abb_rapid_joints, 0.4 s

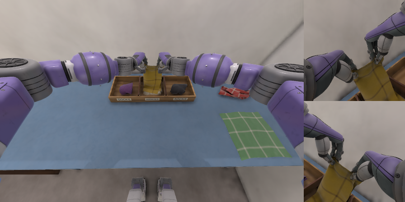R joints 92 31 -95 83 10 -35 89, 667 -43 220, 44 24 -87, 86 17 48, 0, tips 15 40 125, 20 52 126, 3 49 126, -13 47 121. L joints 95 31 -100 83 9 -33 93, 668 42 220, 44 -25 -87, -86 18 -48, 0, tips 16 -42 123, 21 -55 125, 4 -54 124, -12 -51 122. Torso joints 496. Base. Head 0 54. Camera 122 0 600, 59 0 -81, 0 -100 0
T_ROB_R: MoveAbsJ [91.9,31.3,-95.2,83.3,9.7,-34.5,88.9], vmax, fine, tool0;
T_ROB_R: g_MoveTo 0.0;
T_ROB_R: Set_thumb [14.5,40.2,125.5];
T_ROB_R: Set_index [20.0,51.9,126.0];
T_ROB_R: Set_middle [3.4,49.4,126.2];
T_ROB_R: Set_ring [-12.9,47.0,121.2];
T_ROB_L: MoveAbsJ [94.8,30.8,-99.7,82.8,8.8,-33.3,93.2], vmax, fine, tool0;
T_ROB_L: g_MoveTo 0.0;
T_ROB_L: Set_thumb [15.7,-42.1,122.9];
T_ROB_L: Set_index [21.2,-55.2,125.2];
T_ROB_L: Set_middle [3.7,-54.4,123.6];
T_ROB_L: Set_ring [-12.3,-51.0,122.0];
Set_torso [496.4];
Set_base [0.0,0.0,0.0];
Set_head [0.0,54.0];

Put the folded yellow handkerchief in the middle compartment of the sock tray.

T_ROB_R: MoveAbsJ [86.3,25.7,-91.9,70.0,2.2,-27.1,90.6], vmax, fine, tool0;
T_ROB_R: Set_thumb [17.3,64.0,115.8];
T_ROB_R: Set_index [19.5,36.8,120.2];
T_ROB_R: Set_middle [4.4,42.1,122.4];
T_ROB_R: Set_ring [-12.9,47.5,121.6];
T_ROB_L: MoveAbsJ [88.0,25.6,-95.3,70.0,-0.1,-26.9,95.5], vmax, fine, tool0;
T_ROB_L: Set_thumb [17.4,-57.3,116.2];
T_ROB_L: Set_index [20.2,-44.1,121.0];
T_ROB_L: Set_middle [4.1,-52.6,123.1];
T_ROB_L: Set_ring [-12.3,-51.3,122.0];
Set_base [-0.1,0.2,0.0];
Set_head [-0.1,54.0];
